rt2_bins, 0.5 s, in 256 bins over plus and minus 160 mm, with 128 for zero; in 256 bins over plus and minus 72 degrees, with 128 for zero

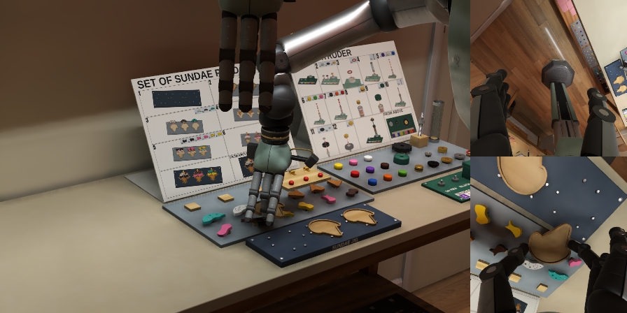R 397 -424 68, 1 0 -100, 25 97 0, 63, tips 0 -42 145, 23 95 135, 0 39 147, -23 94 137. L 449 185 507, 0 0 -100, 0 -100 0, 126, tips 0 76 145, 23 -74 147, 0 -74 147, -23 -74 147. Base. Camera 434 1120 765, 3 -93 -36, -100 -4 4

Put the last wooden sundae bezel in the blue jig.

0 97 172 111 128 127 131 156 128 128 128 128 128 128 128 128 128 128 128 128 128 128 128 128 128 128 0 128 128 128 128 128 128 128 128 128 128 128 128 128 128 128
